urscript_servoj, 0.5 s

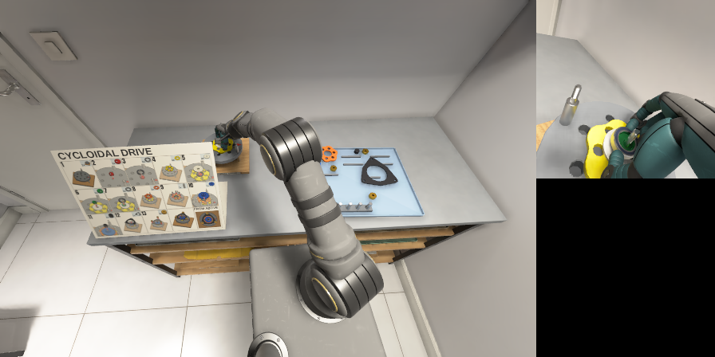R joints -27 44 -9 85 70 20 -55, 585 276 86, -3 30 -95, 92 37 9, 16, tips 15 19 90, 14 59 91, 5 37 54. Torso joints 531. Base. Head -6 57. Camera 10 152 691, 55 -6 -83, -10 -99 0
servoj([-0.4752, 0.7630, -0.1500, 1.4857, 1.2210, 0.3420, -0.9601])
rq_move(204)
set_thumb([0.015, 0.019, 0.090])
set_index([0.014, 0.059, 0.091])
set_middle([0.005, 0.037, 0.054])
set_torso([0.531])
set_base([0.000, 0.000, 0.0000])
set_head([-0.1032, 0.9872])

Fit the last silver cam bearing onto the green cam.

servoj([-0.4718, 0.7628, -0.1458, 1.4871, 1.2254, 0.3399, -0.9667])
rq_move(208)
set_thumb([0.015, 0.020, 0.090])
set_index([0.014, 0.058, 0.091])
set_middle([0.005, 0.038, 0.053])
set_base([0.000, 0.000, 0.0001])
